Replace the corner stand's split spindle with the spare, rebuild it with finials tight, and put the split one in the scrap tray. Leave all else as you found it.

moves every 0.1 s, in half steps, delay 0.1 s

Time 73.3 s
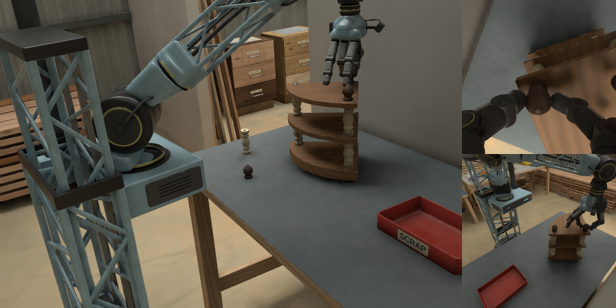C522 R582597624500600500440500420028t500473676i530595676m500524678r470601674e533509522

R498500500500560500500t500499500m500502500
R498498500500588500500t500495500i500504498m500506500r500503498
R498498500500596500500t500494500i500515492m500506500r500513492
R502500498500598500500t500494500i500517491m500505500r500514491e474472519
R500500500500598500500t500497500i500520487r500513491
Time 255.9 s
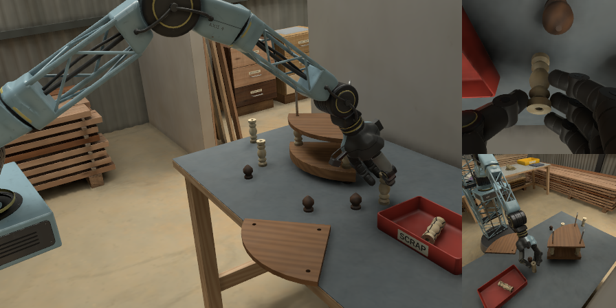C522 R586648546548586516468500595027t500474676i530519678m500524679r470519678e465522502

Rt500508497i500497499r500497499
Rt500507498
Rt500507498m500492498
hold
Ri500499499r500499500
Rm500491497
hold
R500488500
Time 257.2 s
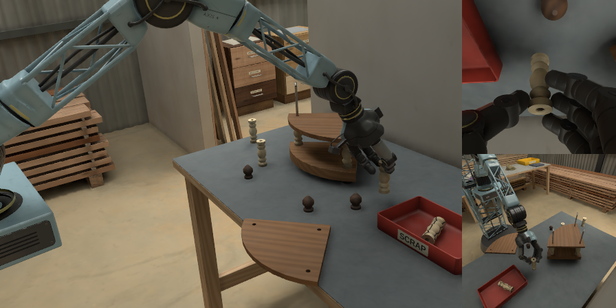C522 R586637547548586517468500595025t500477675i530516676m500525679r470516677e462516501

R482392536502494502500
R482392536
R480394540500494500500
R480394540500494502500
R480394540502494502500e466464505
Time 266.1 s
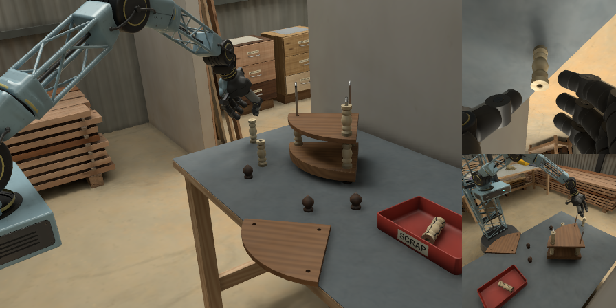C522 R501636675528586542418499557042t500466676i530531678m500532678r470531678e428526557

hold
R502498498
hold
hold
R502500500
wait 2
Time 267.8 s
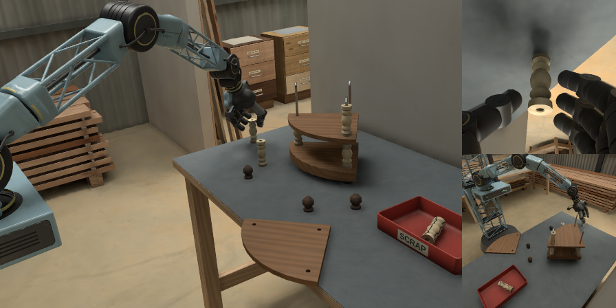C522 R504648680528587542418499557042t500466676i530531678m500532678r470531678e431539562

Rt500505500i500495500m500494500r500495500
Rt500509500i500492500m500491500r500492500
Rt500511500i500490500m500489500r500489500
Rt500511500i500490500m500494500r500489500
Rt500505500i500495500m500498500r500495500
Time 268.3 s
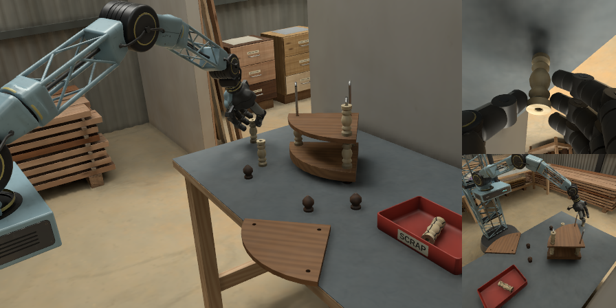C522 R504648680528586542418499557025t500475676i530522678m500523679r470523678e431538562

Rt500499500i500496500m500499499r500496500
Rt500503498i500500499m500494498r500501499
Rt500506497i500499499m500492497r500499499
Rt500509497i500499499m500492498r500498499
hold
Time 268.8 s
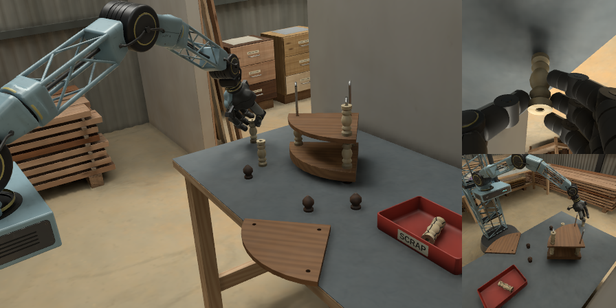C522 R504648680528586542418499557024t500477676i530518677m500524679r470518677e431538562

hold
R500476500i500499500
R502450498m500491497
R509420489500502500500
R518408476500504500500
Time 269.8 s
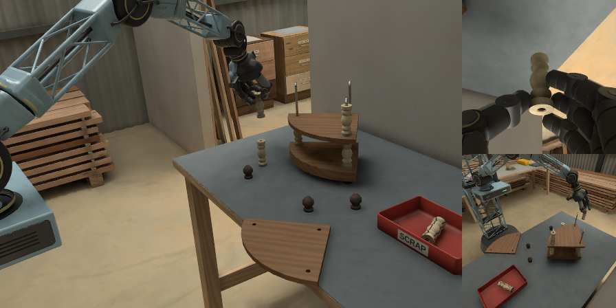C522 R512621670530586541421499561023t500479675i530516677m500525679r470516677e432522551

R545408445500508502500
R548412443500508502500
R548414441500508502500
R548416439500508502500
R550418437502510502500
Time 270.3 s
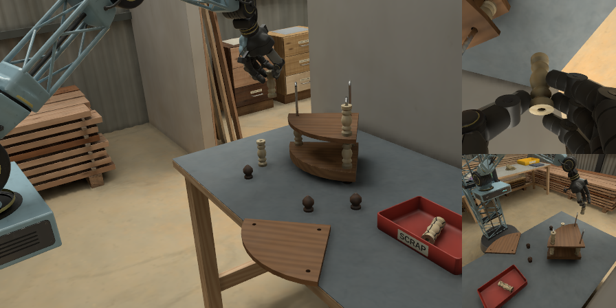C522 R524596654532586539425497567023t500479675i530516677m500525679r470516677e433510540

R552422436502510502500
R554424434500510502500e503476466
R554426434500508502500
R546436441500508502500
R538466456500506500500
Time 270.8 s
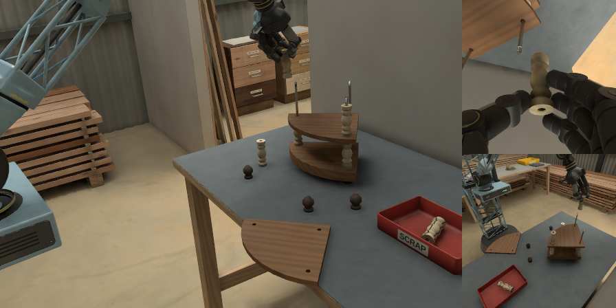C522 R535578640533586538430495572023t500479675i530516677m500525679r470516677e434503530

R523496473500504500500
R509512489
hold
hold
Rt500505499m500490497
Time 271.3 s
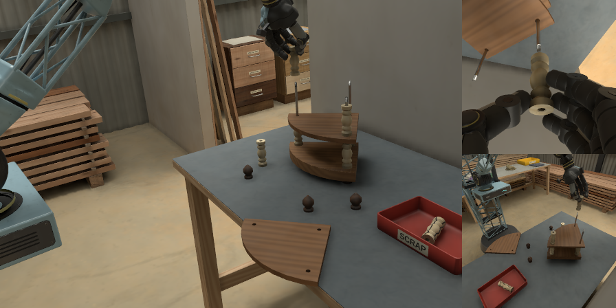C522 R541575633534587537433495574023t500479675i530516677m500525679r470516677e436502527

hold
R500502500
R500506500
R500510500
R502512500
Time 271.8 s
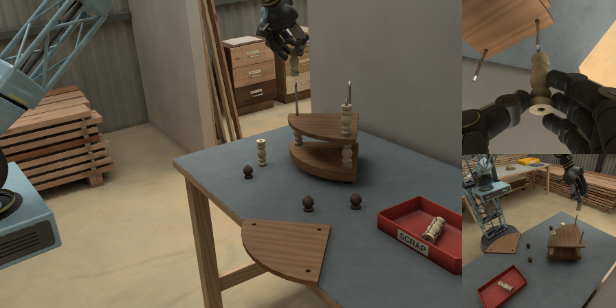C522 R540576633534587537433495574023t500478676i530516677m500525679r470516677e436502527

R502512500
R502512498
R500512498500502500500
R500512498
R500512500
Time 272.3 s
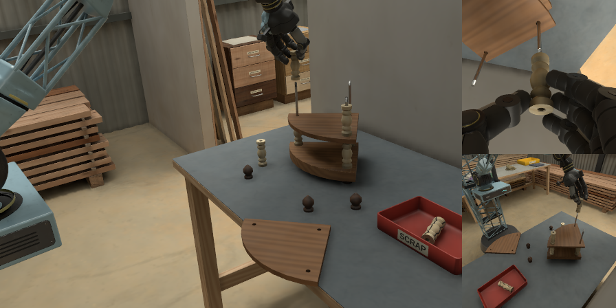C522 R541579633534586537433495574023t500478676i530516677m500525679r470516677e436502527

R500512500
R500512500
R500512500
R500512500
R500508498
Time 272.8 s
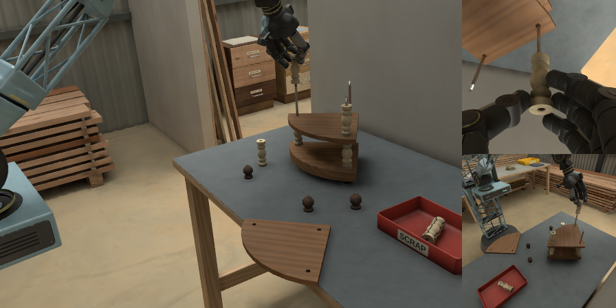C522 R541582633534587537433495574023t500478676i530516677m500525679r470516677e437503527

R500504500
Rt500506498i500499500m500489497
R500500500
hold
hold
hold
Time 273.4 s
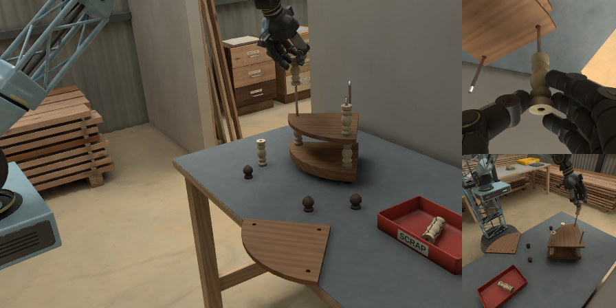C522 R541583633534587537433495574023t500478676i530516677m500525679r470516677e437503528

R500524500
R500552500
R500580500
R500590500
R500584498
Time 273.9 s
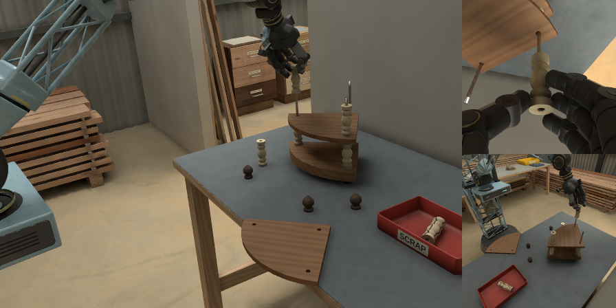C522 R541592633534587536433495574023t500478676i530516677m500525679r470516677e438505528

R500576498
R500556500
R500538500t500505499m500492498
R500518500t500502499m500497499
Rt500499500m500501500
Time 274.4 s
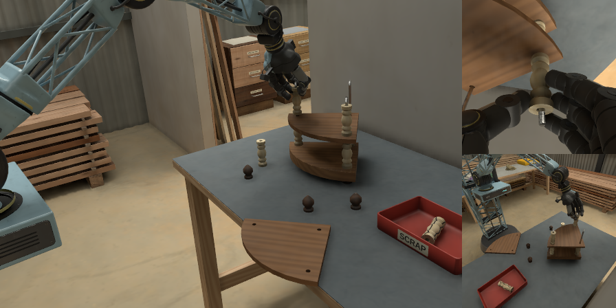C522 R541609633534587537433495574023t500478676i530516677m500525679r470516677e441510530

Ri500501500r500501500
Rt500499500i500502500m500501500r500502500
Rt500499500
Rt500497500i500504500m500503500r500504500
Rt500493500i500509501m500505500r500508501
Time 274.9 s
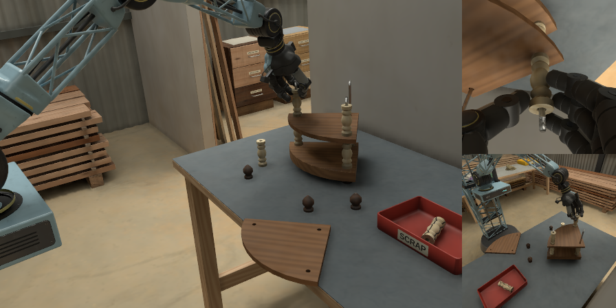C522 R541610633534586537433495574027t500477676i530517677m500527679r470518677e441510531

Rt500490500i500513501m500507499r500512501
Rm500505499r500510501
Ri500507500m500501499
Rr500503500
hold
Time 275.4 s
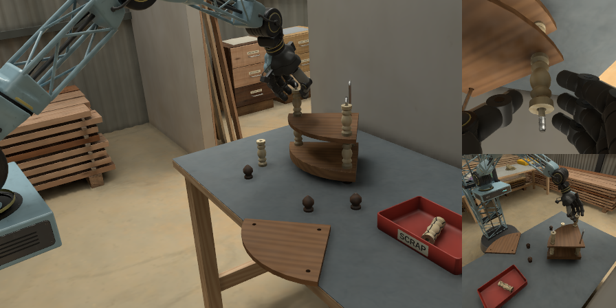C522 R541610633534587537433495574042t500468676i530529678m500533679r470529678e441510531

hold
R493480495
R486460485
R469444475502498498500
R455456470503498494500
R439502470507498489500
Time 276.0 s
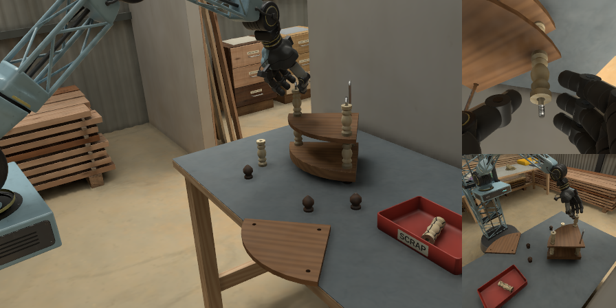C522 R538603631535586537433495574043t500466676i530531678m500532678r470531678e439505527

R429552475511496487500
R425584477511496487500
R425586477513496485500
R425582475513496485500
R425582475511496485500
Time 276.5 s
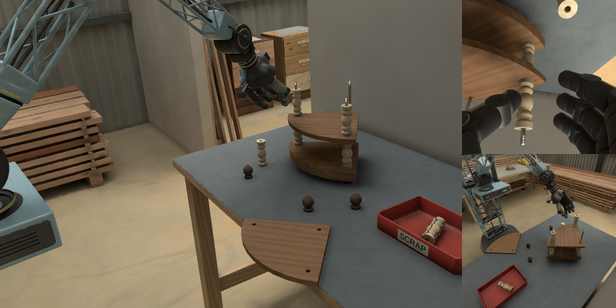C522 R522614625543578545430497572043t500466676i530531678m500532678r470531678e428494525

R429580477511496485500
R434574483509498485500e461512554
R450558485507498489500e472514543
R469540487505500491500e483514532
R481522494e490508517
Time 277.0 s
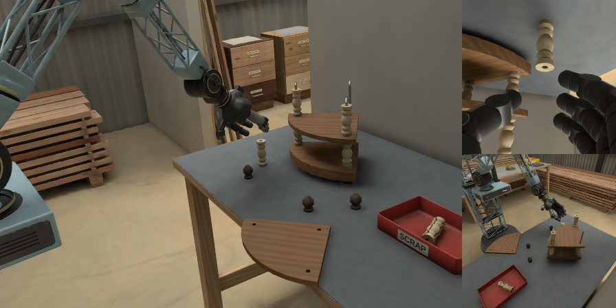C522 R506632620550569553428499570043t500466676i530531678m500532678r470531678e419494535

Re497504508
hold
hold
hold
hold
R504518504500498500500
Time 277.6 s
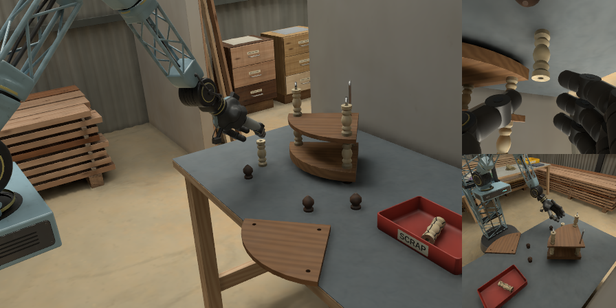C522 R503636619552566554428500570043t500466676i530531678m500532678r470531678e417495538

R509538509
R516556516
R519554524
R519544524
R518532520
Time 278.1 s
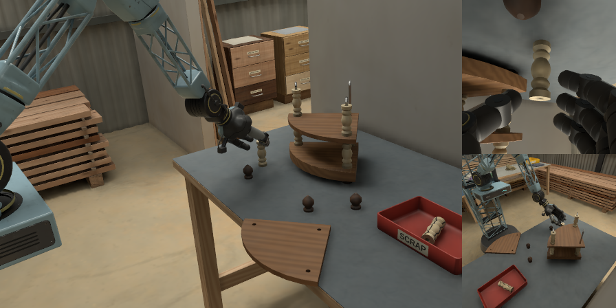C522 R506646623551566554428500569043t500466676i530531678m500532678r470531678e422503542

R511516511
hold
hold
Rt500502500i500499500m500498500r500499500
Rt500506500i500495500m500494500r500495500
Rt500509500i500492500m500491500r500492500
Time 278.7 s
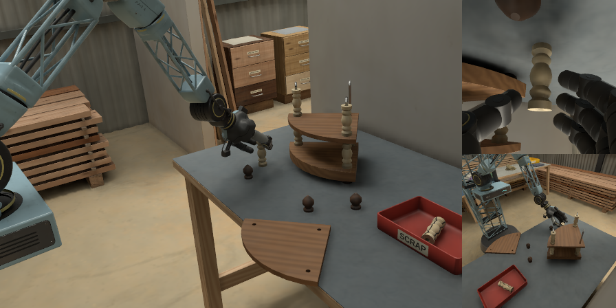C522 R508649625551566554428500569042t500466676i530531678m500532678r470531678e424507545

Rt500511500i500490500m500489500r500489500
Rt500511500i500489500m500489500r500489500
Rt500503499i500499500m500498499r500499500
R500500500t500504498i500501499m500497498r500501499
Rt500505497i500502499m500495497r500502499
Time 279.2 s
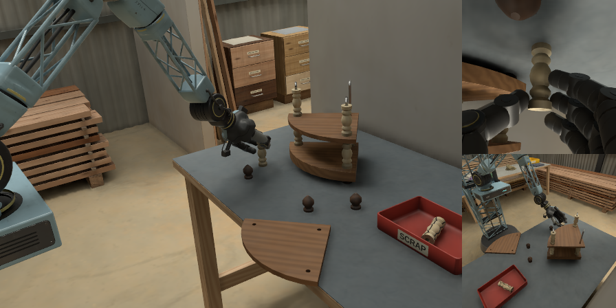C522 R508649625551566554428500569025t500476677i530520678m500524680r470519678e424507545

hold
Rt500506498i500497500m500492498r500497500
hold
hold
hold
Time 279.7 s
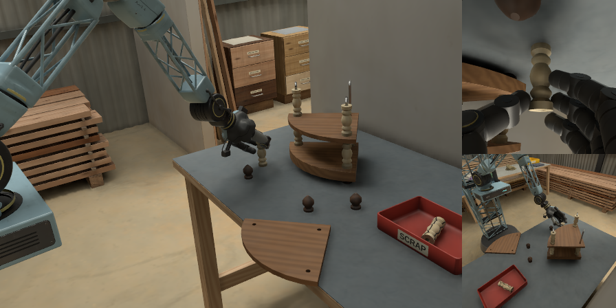C522 R508649625551566554428500569024t500478675i530519677m500525679r470519677e424507545

Rm500491498
R500488500
R500466500
R504438498
R513416491500502500500
R526404483500504502500
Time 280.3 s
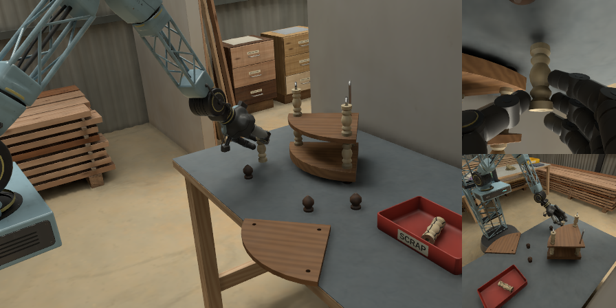C522 R508645625551566554428500569024t500478675i530519677m500525679r470518677e423503543

R538400476500506502500
R545400471500506502500
R549402471502506500500
R553402472502508500500
R558406476502508502500
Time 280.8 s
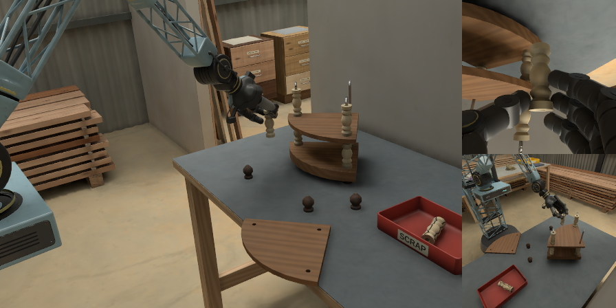C522 R517619619553566552431499572024t500478675i530519677m500525679r470518677e420491529

R565410483500508502500
R573416489500506502500t500505499m500490497
R578422500502506500500
R587428503502508500500
R590436511502508500500
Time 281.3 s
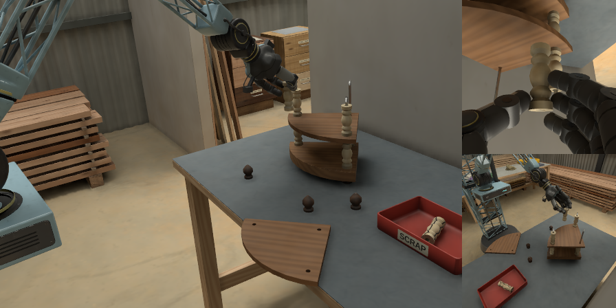C522 R534597615556567549436497576024t500478675i530519677m500525679r470518677e424486517

R592442519502506500500
R597446520502506500500
R597446522502506500500e548546515
R595450521502506500500e544550520
R589452523502506500500
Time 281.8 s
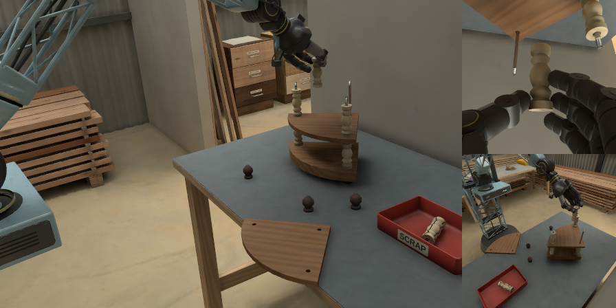C522 R557582619558567546440496580024t500478675i530519677m500525679r470518677e435495517

R572468517
R547494511
R522512504502502498500
R508510501
hold
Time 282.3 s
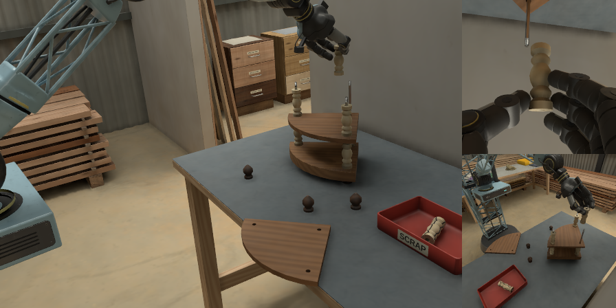C522 R573577622559567545443495582024t500478675i530519677m500525679r470518677e443506521

hold
hold
hold
hold
R520504496
R540508494498500500500
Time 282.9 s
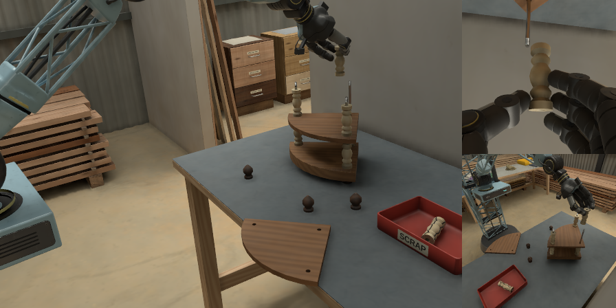C522 R573577622560566545443495582024t500478675i530519677m500525679r470518677e443506522

R543516492
R530518495
R512510499i500499500m500489497r500499500
hold
R500500500
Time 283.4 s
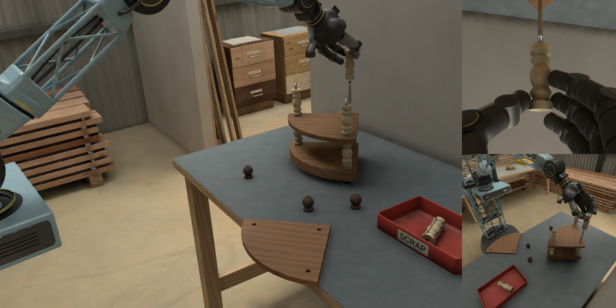C522 R581580621560567545443496582024t500478675i530518677m500524679r470518677e449512522

hold
hold
R500502500
R500506500
R500510500
R500514500
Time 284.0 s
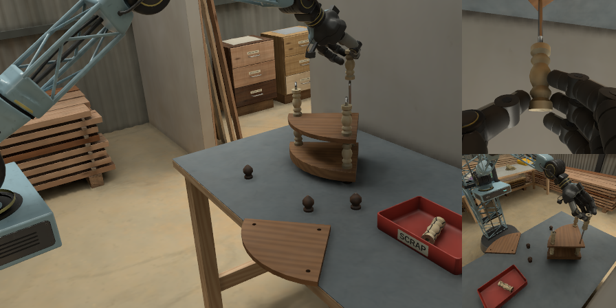C522 R581580621560567545443496582024t500477675i530518677m500524679r470517677e449512522

R500512500
R500512498
R500508498
hold
R500500500
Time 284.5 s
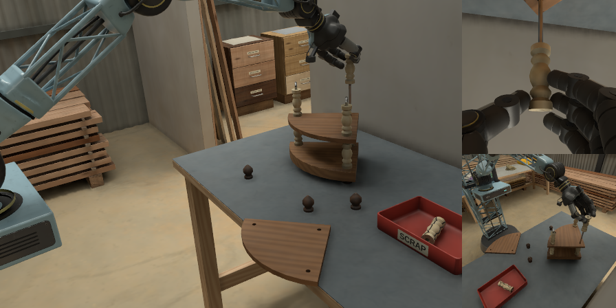C522 R581583621560567545443496582024t500477675i530518677m500524679r470517677e449513522

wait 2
R500524500
R500552500
R500580500
R500588500
R498584500
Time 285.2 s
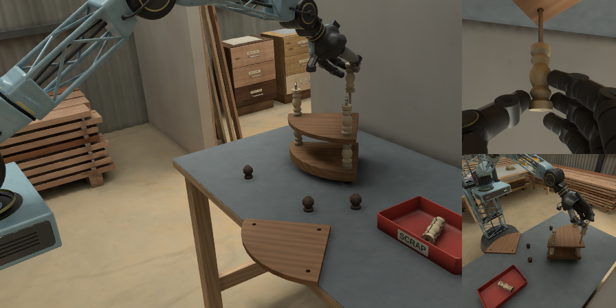C522 R581592621560567544443496582024t500477675i530518677m500524679r470517677e451516523

R498578500
R500556500
R500536500t500504499m500492497
R500518500t500501500m500497499
Rt500499500m500501500
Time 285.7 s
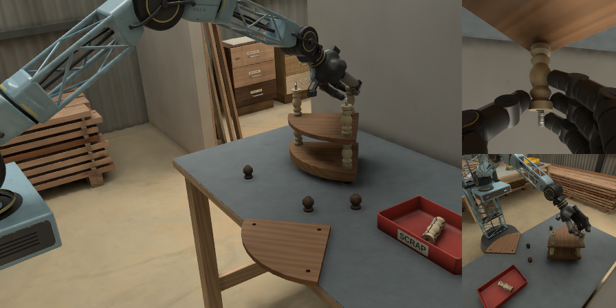C522 R581609621560567545443496582024t500477675i530518677m500524679r470517677e454522526

Ri500501500r500501500
Rt500499500i500502500m500501500r500502500
Rt500499500m500501500
Rt500497500i500504500m500503500r500504500
Rt500493500i500508501m500505500r500509501
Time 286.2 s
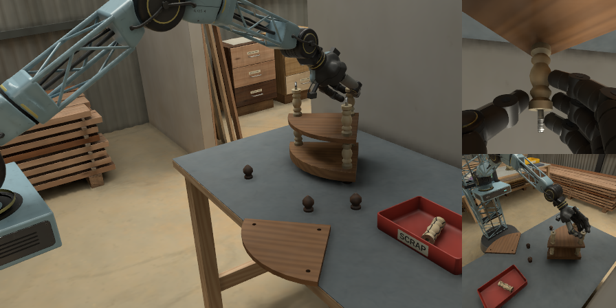C522 R581610621560567545443496582028t500476676i530519677m500526679r470519677e454522526

Rt500491500i500511501m500506499r500511501
Rm500504499r500509501
Rm500501499
Rr500503500
Ri500501500
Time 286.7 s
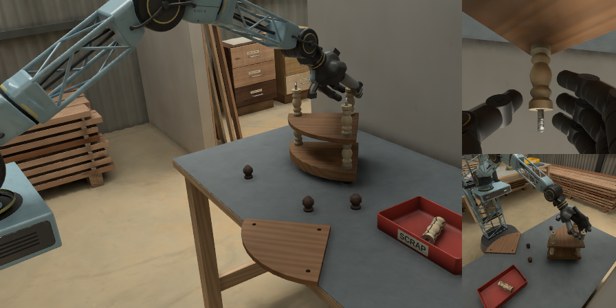C522 R581610621560567545443496582041t500467676i530530678m500532678r470529678e454522526

Ri500501500
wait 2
R491486493
R483472488
R474454481
R472452479
R476458482
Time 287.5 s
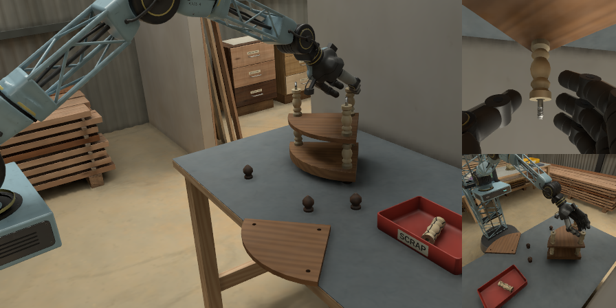C522 R578605619560566545443496582042t500466676i530531678m500532678r470531678e451517524

R482470486
R491486493
hold
hold
hold
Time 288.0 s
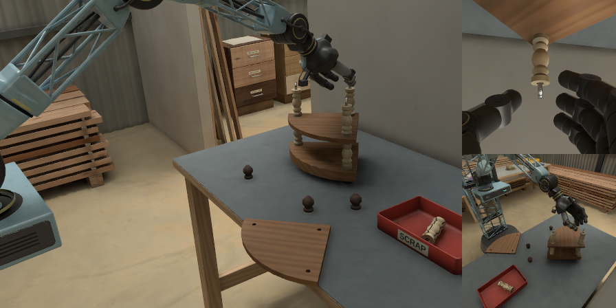C522 R574599616560566545443496582042t500466676i530531678m500532678r470531678e447510521

hold
B499500500
B492500500
B478500500
B462500500
B449500500
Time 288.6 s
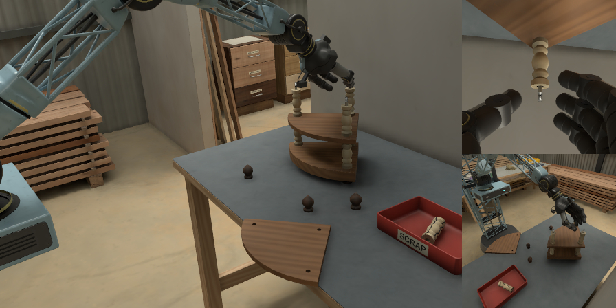C522 R572600615560567544443496582042t500466676i530531678m500532678r470531678e445510519

B441500500
B438500501
B439500501
B446500501
B457500500
